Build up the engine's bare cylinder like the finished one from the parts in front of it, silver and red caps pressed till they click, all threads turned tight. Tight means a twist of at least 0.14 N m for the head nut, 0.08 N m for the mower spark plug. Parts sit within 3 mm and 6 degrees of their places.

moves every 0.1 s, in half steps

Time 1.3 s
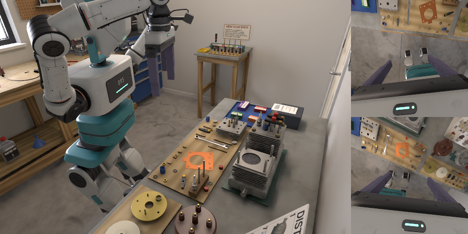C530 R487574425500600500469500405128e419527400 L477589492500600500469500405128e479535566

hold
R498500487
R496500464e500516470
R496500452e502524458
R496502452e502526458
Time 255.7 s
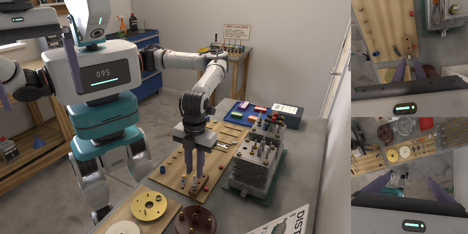C530 R427553363500600500417500445128e360511386 L509642392500600500584500446027e535568462

L501538498
L501542498
L500544500
L500542500
L500534500
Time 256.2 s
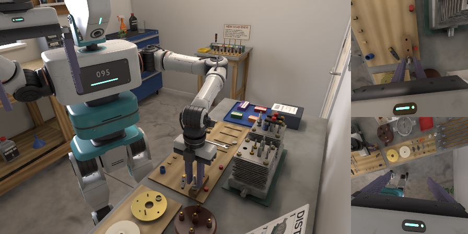C530 R427553363500600500417500445128e360511386 L509653392500600501584500446027e535574461

L500522500
L500510500
hold
L500500500
L500500500500500500473
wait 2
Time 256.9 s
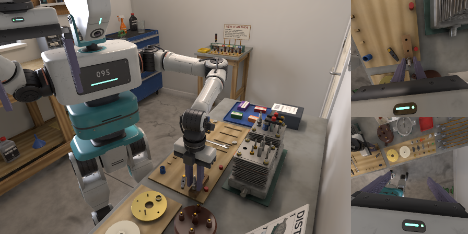C530 R427553363500600500417500445128e360511386 L509655392500600500584500446016e535575461

hold
hold
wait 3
L500482500
L500464500500498500500
L500454500500484500500
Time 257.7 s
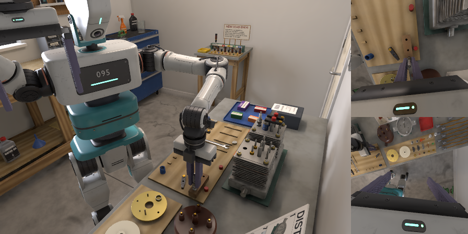C530 R427553363500600500417500445128e360511386 L509651392500600500584500446014e535574462

L502448501500464500500
L506434502500434500500e502464505
L511422504500406500500e502456507
L516418508500392500500e503456514
L526422511502390501500
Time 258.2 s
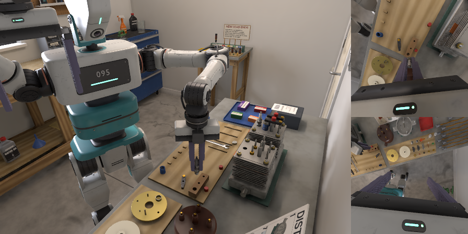C530 R427554363500600500417500445128e360512386 L511633393500600500599500512014e536564464

L535424515502390501500
L543430517500390500500
L550436520501390498500
L555444524500390500500
L563452525500390500500
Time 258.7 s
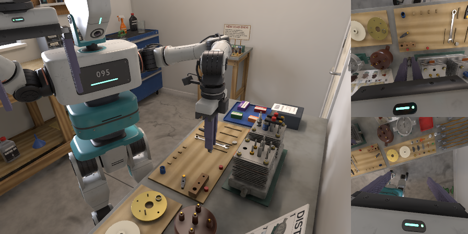C530 R427553363500600500417500445128e360511386 L524614398500600500539500592014e538556471

L569460527502390501500e506476532
L572470530502390501500
L574480531501390498500
L578496530501390498500
L576510530500392500500
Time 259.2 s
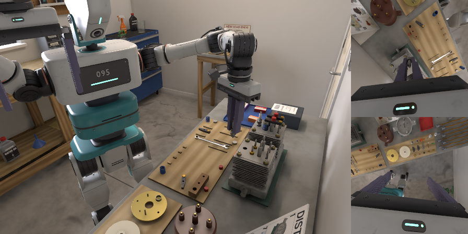C530 R427553363500600500417500445128e360511386 L544607406500600500440500580014e540552480

L563532527500396500500
L546548519501404498500
L526552509501434498500
L509546503500466500500
L502528501
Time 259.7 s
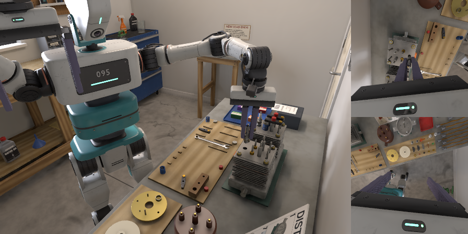C530 R427553363500600500417500445128e360511386 L554618410500600500402500520014e542557484

L500508500500498500500
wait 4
L500500500
hold
hold
L500502500
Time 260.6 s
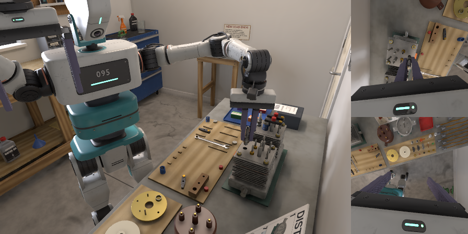C530 R427553363500600500417500445128e360511386 L554619410500600500402500519014e542557484

hold
L500504500
L500506500
L500508500
L500508500
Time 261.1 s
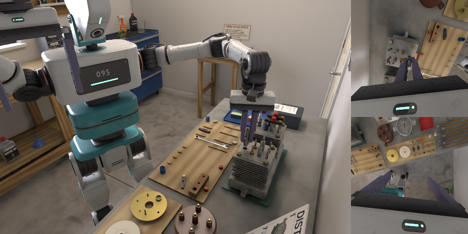C530 R427553363500600500417500445128e360511386 L554621410500600500402500519014e543558484

L500508500e499496502
L500508500
L498508499
L498508499
L500508500
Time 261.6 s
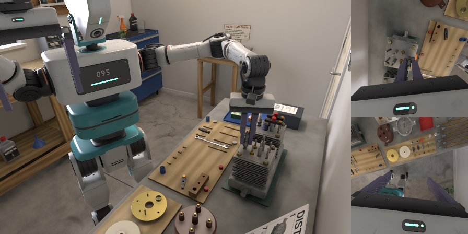C530 R427553363500600500417500445128e360511386 L554623410500600500402500519014e543558484

L500508500
L500508500
L500508500
L500506500
L500504500
hold
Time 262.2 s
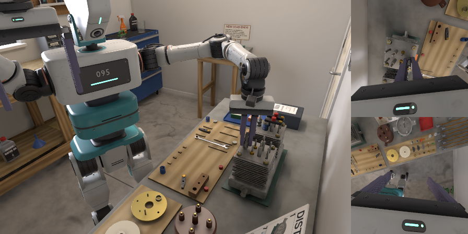C530 R427553363500600500417500445128e360511386 L554625410500600500402500519014e543559484

hold
L500504500500530500500
L500504500500566500500
L500504500500592500500
L500504500500608500500
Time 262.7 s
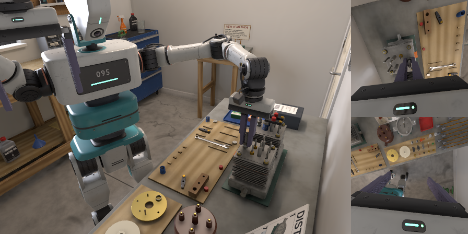C530 R427553363500600500417500445128e360511386 L554625410500600500425500566014e543559484

L500504500500614500500
L500504500500616500500
L500504500500618500500e500500500
L500504500500618500500
L500502500500616500500
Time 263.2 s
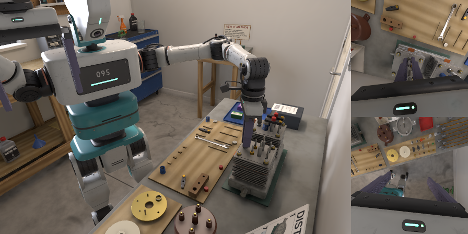C530 R427553363500600500417500445128e360511386 L554625410500600500524500597014e543560484

L500502500500616500500
L500502500500616500500
L500502500500616500500
L500502500500616500500
L500502500500616500500e500500500
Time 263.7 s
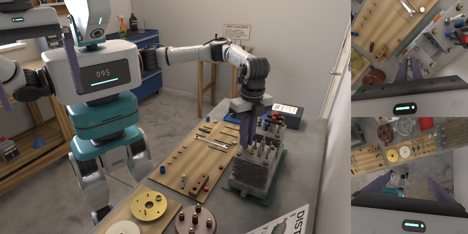C530 R427553363500600500417500445128e360511386 L554625410500600500597500523014e543562484

L500502500500616500500
L500502500500616500500
L500502500500614500500
L500502500500614500500
L500500500500616500500e500500500
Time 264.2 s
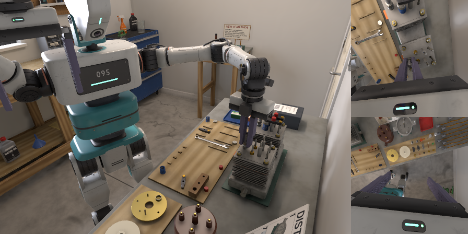C530 R427553363500600500417500445128e360511386 L554625410500600500565500424014e543563484

L500500500500616500500
L500500500500616500500
L500500500500616500500
L500500500500614500500
L500500500500614500500e499496502
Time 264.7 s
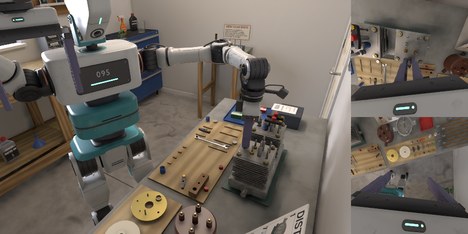C530 R427553363500600500417500445128e360511386 L554625410500600500463500407014e543564484

L500500500500616500500
L500500500500612500500
L500500500500592500500
L500500500500566500500
L500500500500534500500
